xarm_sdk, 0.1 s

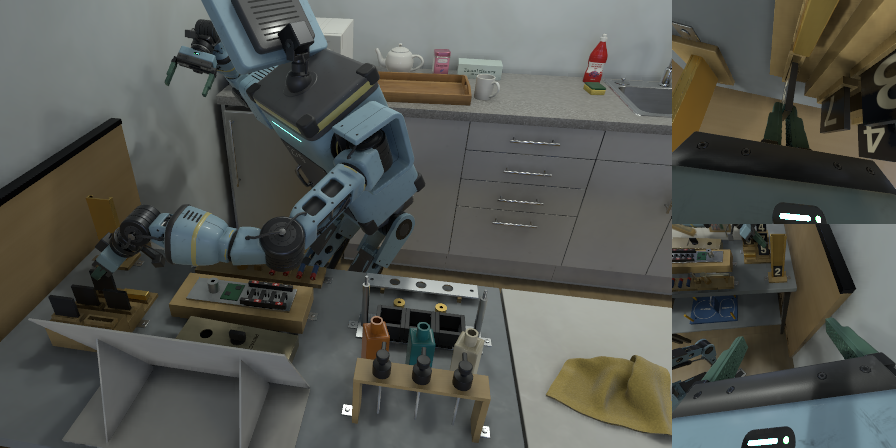R 317 -383 344, 62 45 -64, 73 -64 24, 110. L 722 70 84, 51 -47 -72, 68 74 0, 7. Base. Camera 744 1135 816, -46 -70 -55, -84 54 1
right.set_servo_cartesian([316.9, -383.1, 344.0, 159.4, -46.5, 63.7])
right.set_gripper_position(850)
left.set_servo_cartesian([721.7, 69.5, 84.3, 180.0, 43.6, 137.4])
left.set_gripper_position(55)
base.move(0.0, 0.0, 0.0)

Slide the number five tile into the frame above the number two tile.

right.set_servo_cartesian([316.7, -383.2, 344.1, 159.4, -46.5, 63.7])
left.set_servo_cartesian([719.0, 61.4, 126.4, 180.0, 43.5, 137.5])
left.set_gripper_position(1)
base.move(0.0, 0.1, 0.0)
